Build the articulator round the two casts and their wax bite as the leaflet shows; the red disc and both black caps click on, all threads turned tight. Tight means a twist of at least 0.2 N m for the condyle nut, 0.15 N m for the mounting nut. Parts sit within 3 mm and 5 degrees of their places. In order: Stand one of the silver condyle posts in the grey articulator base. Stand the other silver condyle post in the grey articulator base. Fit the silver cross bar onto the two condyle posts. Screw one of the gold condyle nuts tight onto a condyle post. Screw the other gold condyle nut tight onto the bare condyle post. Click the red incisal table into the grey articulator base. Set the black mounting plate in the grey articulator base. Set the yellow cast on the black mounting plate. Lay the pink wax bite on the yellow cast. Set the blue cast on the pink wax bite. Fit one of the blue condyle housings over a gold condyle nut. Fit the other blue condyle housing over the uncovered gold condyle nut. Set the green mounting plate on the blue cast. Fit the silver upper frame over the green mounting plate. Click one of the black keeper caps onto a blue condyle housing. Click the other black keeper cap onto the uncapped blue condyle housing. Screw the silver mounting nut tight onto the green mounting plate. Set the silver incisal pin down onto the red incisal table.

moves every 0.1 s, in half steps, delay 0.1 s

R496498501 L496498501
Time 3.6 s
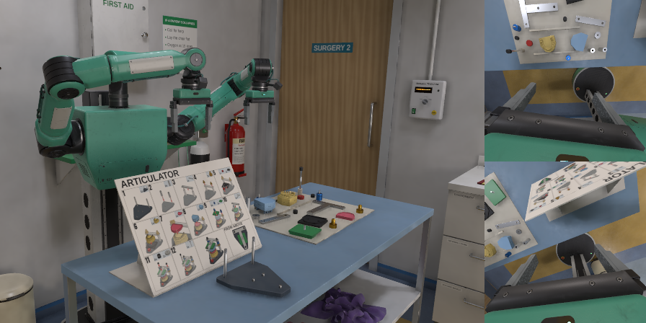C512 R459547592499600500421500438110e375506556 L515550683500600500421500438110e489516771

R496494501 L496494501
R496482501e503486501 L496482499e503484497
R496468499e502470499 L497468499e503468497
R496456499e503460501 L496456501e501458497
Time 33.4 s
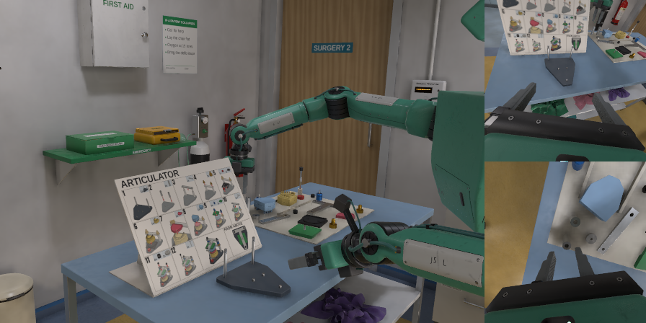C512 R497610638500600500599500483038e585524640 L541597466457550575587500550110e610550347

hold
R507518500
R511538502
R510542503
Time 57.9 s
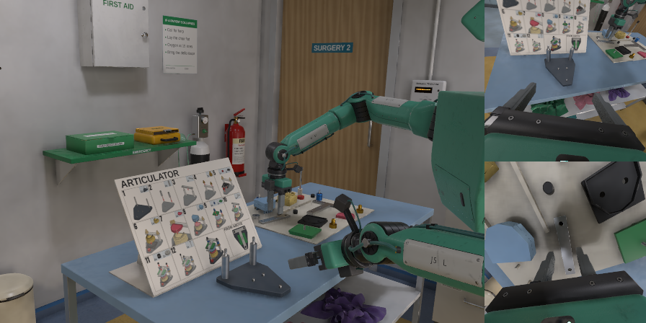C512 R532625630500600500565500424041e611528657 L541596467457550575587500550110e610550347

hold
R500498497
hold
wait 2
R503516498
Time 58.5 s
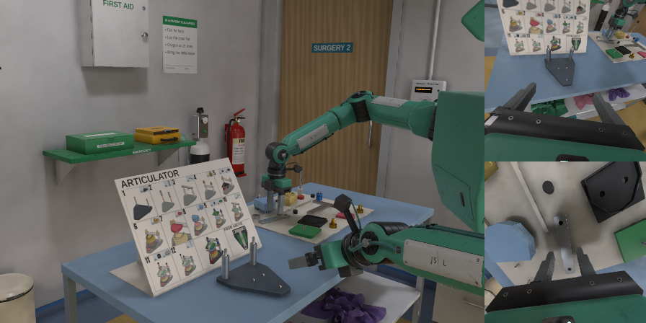C512 R532625630500600500565500424041e611528657 L541597467457550575587500550110e610550347

R502532496
R502532496
R502526499e494522499
R503514500
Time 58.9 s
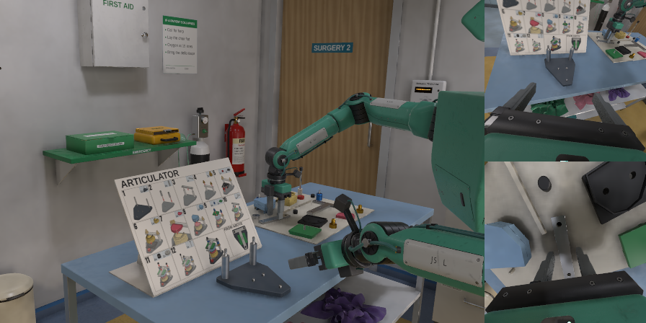C512 R532630629501600500565500424041e609530656 L541597467457550575587500550110e610550347

hold
hold
R502498499500500503460
R502498499498500501460
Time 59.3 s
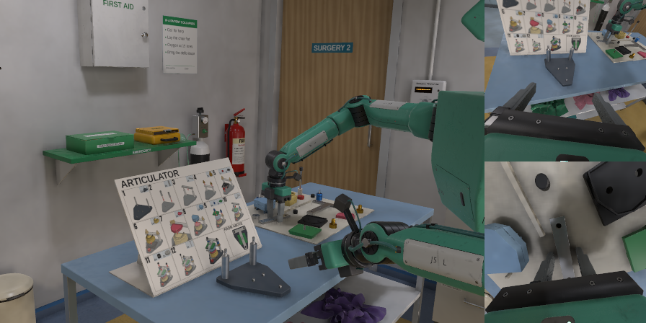C512 R532632629500600500565500424041e609532656 L541596467457550575587500550110e610550347

R503498500500502500471
hold
hold
hold
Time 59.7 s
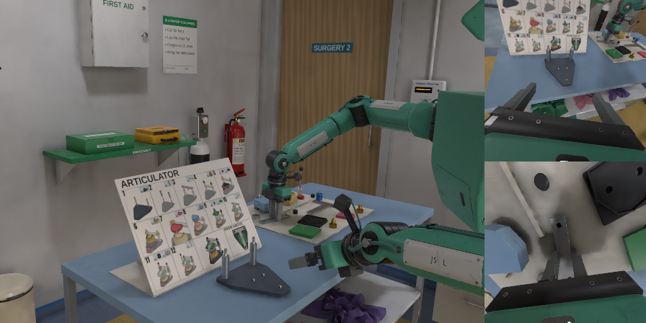C512 R532632629500600500564500423023e609533657 L541597467457550575587500550110e610550347

R502466499
R502436496
R504422482500498500500
R508424463
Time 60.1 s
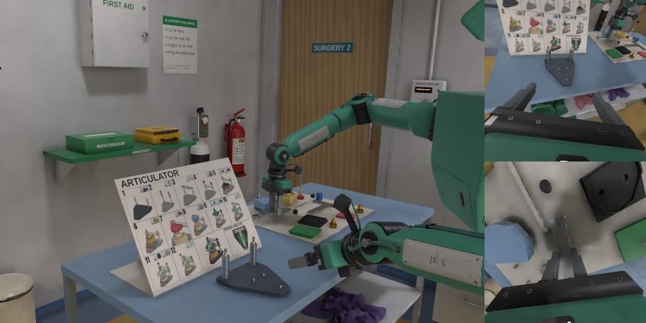C512 R532624629499600500564500423023e612530658 L541596467457550575587500550110e610550347

R511442433500498500500
R514466406500496500500e470480485
R511478391499494498500
R509480388499496498500
